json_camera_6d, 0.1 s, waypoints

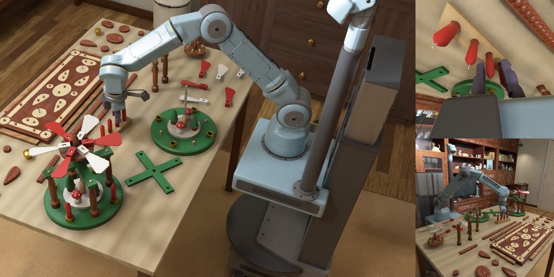R -294 -66 1627, -7 72 69, -41 -65 64, 27. Base. Camera 1163, 8 -72 -69
{"arm": {"position": [-0.294, -0.066, 1.627], "rotation": [-0.908, 0.237, -0.345, -0.412, -0.652, 0.636], "gripper": 0.027}, "base": [0.000, 0.000, 0.000]}

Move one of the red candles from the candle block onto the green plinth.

{"arm": {"position": [-0.295, -0.064, 1.632], "rotation": [-0.911, 0.229, -0.342, -0.404, -0.656, 0.637], "gripper": 0.027}, "base": [0.000, 0.000, 0.000]}
